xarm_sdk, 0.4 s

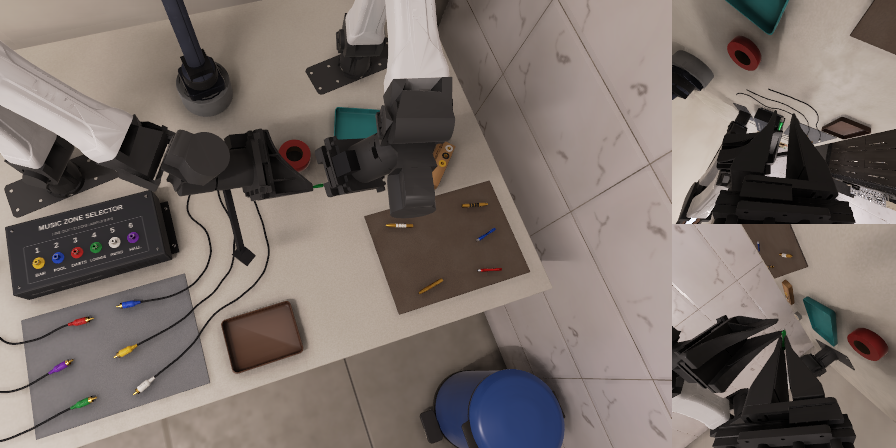R 308 64 121, 12 93 -35, -40 -28 -87, 4. L 318 122 119, -28 -54 -80, 96 -17 -22, 20. Camera 559 -65 811, -24 20 -95, 46 89 7
right.set_servo_cartesian([308.0, 63.7, 121.0, -111.8, 19.5, -15.1])
right.set_gripper_position(43)
left.set_servo_cartesian([317.9, 121.7, 118.6, -164.2, 34.1, 89.1])
left.set_gripper_position(222)

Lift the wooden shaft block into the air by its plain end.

right.set_servo_cartesian([306.9, 60.0, 120.6, -113.5, 19.3, -16.2])
right.set_gripper_position(0)
left.set_servo_cartesian([329.0, 181.4, 104.7, -160.5, 15.0, 100.6])
left.set_gripper_position(584)
